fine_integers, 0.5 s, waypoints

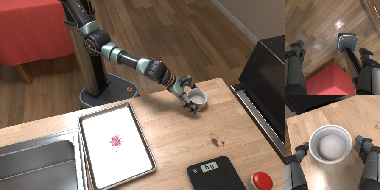R 768 -273 31, 74 27 -62, 34 -94 0, 108, tips 0 -63 145, 12 62 147, -12 62 147. L 411 362 302, 0 0 -100, 0 -100 0, 126, tips 0 75 145, 12 -74 147, -12 -74 147. Camera 836 -880 763, -30 55 -78, 88 48 -1
76833,-27321,3079,-26556,-4742,-12933,10780,0,-6316,14549,1152,6186,14673,-1151,6161,14676,41136,36190,30182,31414,-4,-30,12610,0,7516,14544,1152,-7410,14652,-1152,-7410,14652

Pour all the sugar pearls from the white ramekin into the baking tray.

76211,-28318,6628,-26553,-4742,-12938,10831,0,-6327,14549,1152,6226,14665,-1151,6201,14668,41134,36198,30182,31417,-2,-14,12610,0,7516,14543,1152,-7410,14652,-1152,-7410,14652
